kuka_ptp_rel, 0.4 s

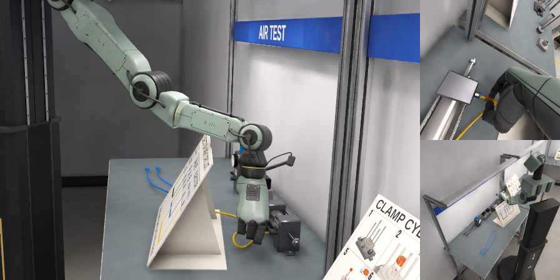R joints 8 43 37 -12 -77 65, 721 -98 38, -17 40 -90, 28 -86 -43, 0, tips 23 42 127, 25 67 130, 8 54 76, -14 52 68. Torso joints 830. Base. Camera 1084 -1322 565, -37 91 -21, 92 38 3

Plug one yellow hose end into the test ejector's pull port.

PTP_REL {A1 -0.28, A2 1.05, A3 -2.17, A4 -0.11, A5 1.01, A6 0.51}
SET_base({forward -0.1, left 0.0, turn_left -0.04})
